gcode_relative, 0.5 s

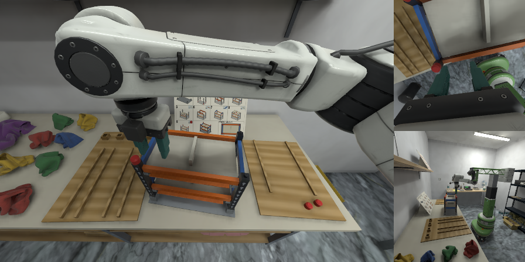R 738 300 326, 1 0 -100, -20 -98 0, 46. Base. Head 0 43. Camera 525 195 588, 73 0 -68, 0 -100 0

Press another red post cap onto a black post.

G91 G1 X-2.9 Y-117.7 Z7.5 A0.1 B0.2 C-14.2 S45.7
